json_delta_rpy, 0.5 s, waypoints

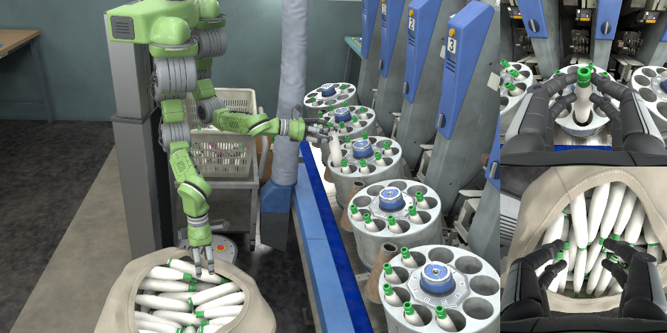R 213 -431 685, 9 -9 -99, 39 -91 12, 58, tips 19 -37 146, 18 37 147, -18 37 147, -18 -37 147. L 561 28 955, 98 19 -7, 19 -98 0, 13, tips 19 14 146, 18 -15 145, -18 -18 146, -18 17 146. Base. Camera 464 -1323 1566, -12 86 -50, 99 15 3

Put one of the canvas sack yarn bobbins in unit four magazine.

{"right": {"position": {"x": 5.2, "y": -0.2, "z": -71.3}, "rotation": {"roll": -2.8, "pitch": -1.7, "yaw": 5.7}, "thumb": {"thumb_x": 0.0, "thumb_y": 0.4, "thumb_z": 0.0}, "index": {"index_x": 0.0, "index_y": 0.9, "index_z": -0.2}, "middle": {"middle_x": 0.0, "middle_y": 0.3, "middle_z": 0.6}, "ring": {"ring_x": 0.0, "ring_y": 0.5, "ring_z": -0.1}}, "left": {"position": {"x": 30.6, "y": 5.9, "z": -86.5}, "rotation": {"roll": 0.1, "pitch": 0.1, "yaw": -0.1}, "grip": 0.00, "thumb": {"thumb_x": -0.1, "thumb_y": -14.7, "thumb_z": -6.4}, "index": {"index_x": 0.0, "index_y": 18.5, "index_z": -8.2}, "middle": {"middle_x": 0.0, "middle_y": 25.0, "middle_z": -10.7}, "ring": {"ring_x": 0.0, "ring_y": -22.0, "ring_z": -9.5}}, "base": {"forward": 0.0, "left": -0.1, "turn_left": 0.0}}
